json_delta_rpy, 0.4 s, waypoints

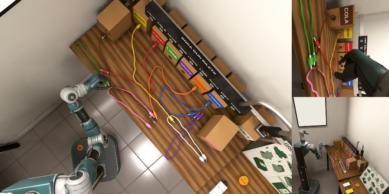R 524 -305 118, -24 -68 -69, 87 -47 16, 16, tips 15 25 125, 15 68 125, 7 44 74, -10 41 66, -21 39 59. Base. Camera 315 -487 1338, 8 -2 -100, -16 -99 1

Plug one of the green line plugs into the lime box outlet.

{"arm": {"position": {"x": 33.6, "y": 31.8, "z": -26.9}, "rotation": {"roll": 3.1, "pitch": 5.9, "yaw": -28.2}, "thumb": {"thumb_x": 0.0, "thumb_y": -0.1, "thumb_z": 0.1}, "index": {"index_x": -0.1, "index_y": -0.3, "index_z": 0.0}, "middle": {"middle_x": -0.1, "middle_y": 0.0, "middle_z": 0.1}, "ring": {"ring_x": 0.0, "ring_y": 0.1, "ring_z": -0.5}, "little": {"little_x": -0.4, "little_y": 0.1, "little_z": -0.6}}, "base": {"forward": 0.1, "left": 0.0, "turn_left": 0.0}}
